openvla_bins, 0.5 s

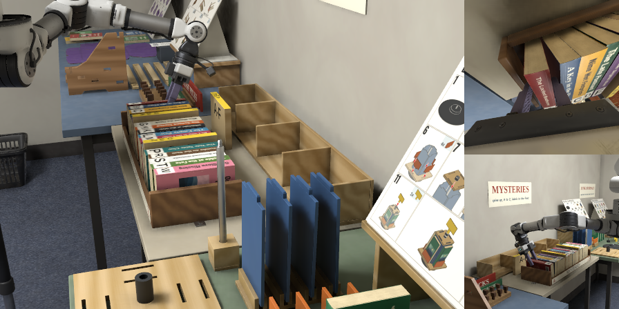R -188 -156 1843, -36 93 9, 25 19 -95, 39. Base. Camera 630, -2 -93 -37

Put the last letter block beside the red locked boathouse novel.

137 99 119 133 158 132 94 128 128 128
